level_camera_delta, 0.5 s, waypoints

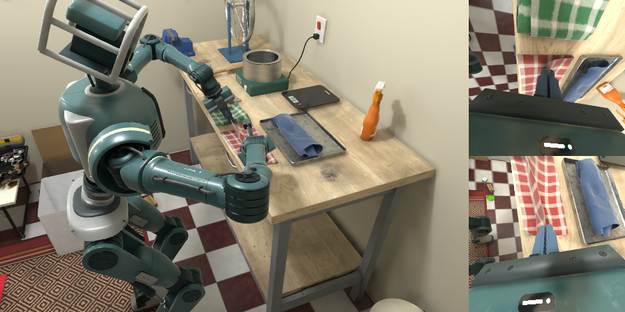R 69 706 927, 8 68 73, 85 -43 30, 2. L -22 710 1154, 46 88 -5, 85 -43 31, 2. Base. Camera 1647, -1 61 79, 100 1 0

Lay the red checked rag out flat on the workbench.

R486520496501500497502 L487518496501500497501 B500500500
